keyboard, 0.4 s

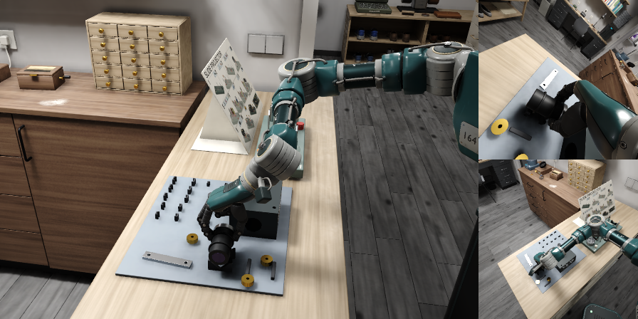R -21 628 782, -1 100 -1, -99 0 14, 39, tips 16 23 124, 23 75 125, 7 78 125, -10 41 57, -21 40 52. Base. Camera 695, 1 49 87, 100 -2 0

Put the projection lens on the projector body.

> d7 r63 w40 x15 thumb -2 -2 1 index 0 1 0 ring 0 2 -2 little -1 1 -2
